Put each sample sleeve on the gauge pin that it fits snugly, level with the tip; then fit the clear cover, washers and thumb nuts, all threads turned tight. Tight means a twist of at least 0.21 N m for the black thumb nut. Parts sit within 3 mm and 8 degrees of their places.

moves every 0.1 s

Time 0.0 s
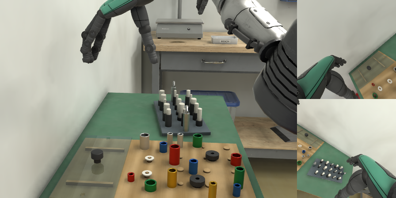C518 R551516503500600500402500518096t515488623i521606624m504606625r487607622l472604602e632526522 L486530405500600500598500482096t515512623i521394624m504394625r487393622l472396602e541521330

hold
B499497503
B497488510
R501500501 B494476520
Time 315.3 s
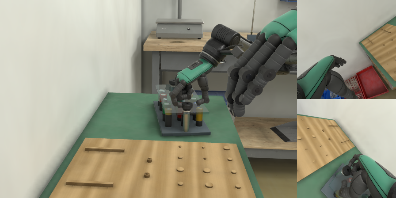C518 R528581479500600500405500470026t517521606i517579609m506543574r490541566l479539560e610560543 L540533347500600500600500499096t515512623i521394624m504394625r487393622l472396602e611533295

R486500507i499490497
R467500494i500491498
R477500487i500498500
R500500487i499502501
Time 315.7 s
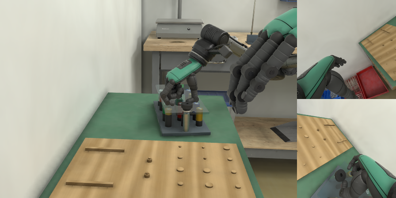C518 R520581479500600500405500470022t514519606i517570607m506543574r490541566l479539560e604564538 L540533347500600500600500499096t515512623i521394624m504394625r487393622l472396602e611533295

R510499485
R508500482t506501500i500502500
R500500479i500501500
R494500481t506502499
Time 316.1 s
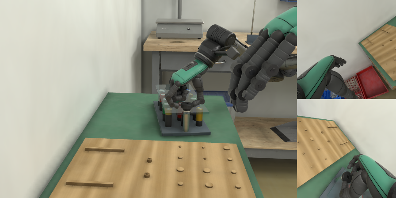C518 R524581473500600500405500470025t517518608i517572607m506543574r490541566l479539560e602566537 L541532348500600499600500499096t515512623i521394624m504394625r487393622l472396602e611533295

R502501492t503504498
R514501505
R512500514t499501500
R502499517t497499500m500500501
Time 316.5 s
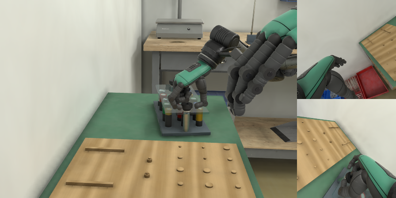C518 R526581474500600500405500470021t519522606i517573607m506543574r490541566l479539560e604565539 L540533347500600500600500499096t515512623i521394624m504394625r487393622l472396602e611533295

R497500511
R498500504t498499500
hold
hold
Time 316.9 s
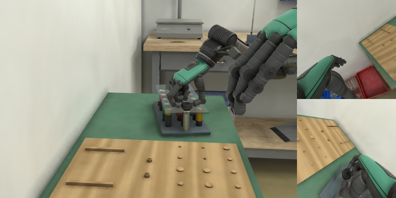C518 R525581477500600500405500470022t517521606i517573607m506543575r490541566l479539560e606564540 L540533347500600500600500499096t515512623i521394624m504394625r487393622l472396602e611533295

R503500491
R507500484501500499500
R515500488
R519500499
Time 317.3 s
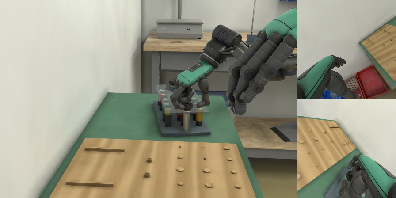C518 R528581472501600501405501470022t516521606i517573607m506543575r490541566l479539560e604565539 L540533347500600500600500499096t515512623i521394624m504394625r487393622l472396602e611533295

R509500507
R495500510
R489500515
R490500520
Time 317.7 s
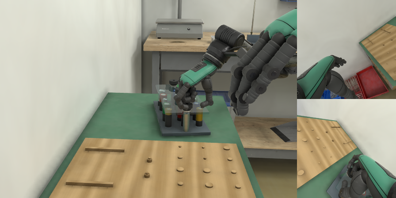C518 R529581474500600500405501468023t516521606i518575608m506543575r490541566l479539560e607563540 L541533346500600500600500499096t515512623i521394624m504394625r487393622l472396602e611533295

R498501523
R503501519i498494499
R486501507
R467500494i500492499
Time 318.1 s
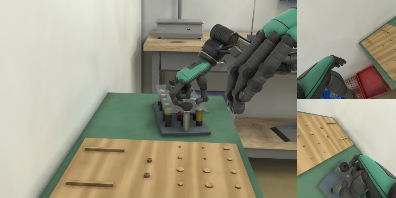C518 R526582482501600500405501470023t516521606i516574608m506543575r490541566l479539560e609562542 L540532348500600499600500499096t515512623i521394624m504394625r487393622l472396602e611533295

R477500487i500498499
R500500487i500501500
R511499485t503502500
R509500481
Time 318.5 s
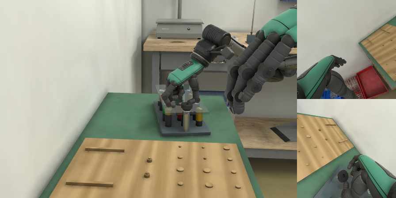C518 R523582477501600501405501470023t511520607i517573607m506543575r490541566l479539560e603565538 L540533348500600499600500499096t515512623i521394624m504394625r487393622l472396602e611533295

R500500478t507502500
R495500482t506503499
R512501495t504504498
R533501508
